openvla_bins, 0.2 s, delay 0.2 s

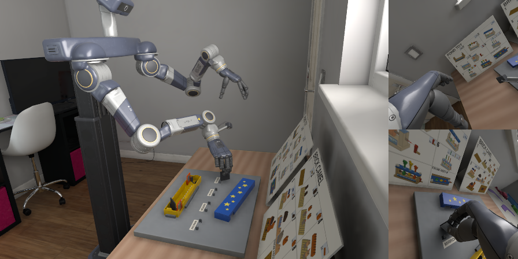R 130 177 1131, 8 97 24, 44 18 -88, 0, tips 15 39 124, 24 55 125, 6 52 126, -10 40 63, -21 39 57. L 186 -159 1299, 5 95 30, -94 -5 32, 96, tips 15 12 123, 21 -106 124, 4 -106 125, -13 -107 122, -28 -104 102. Base. Camera 579, -5 -95 -30

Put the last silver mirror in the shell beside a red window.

122 116 123 127 110 122 0 128 128 128 128 127 127 128 128 128 128 128 127 128 128 127 128 128 128 128 128 128 255 128 128 128 128 128 128 128 128 128 128 128 128 128 128 128 128 128 128
